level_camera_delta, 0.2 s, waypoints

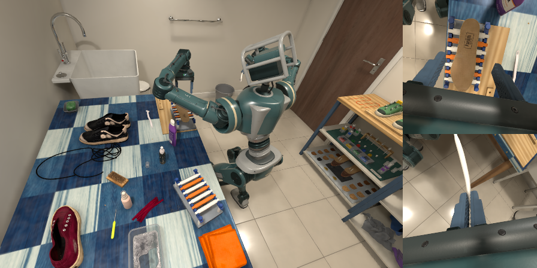R 396 622 1395, -55 73 -41, -84 -50 22, 5. L -46 606 996, 5 97 -25, -98 0 -21, 77. Base. Camera 1594, 7 69 72, 100 -10 0

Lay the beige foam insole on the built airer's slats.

R499500500501499501495 L500501500 B500500512
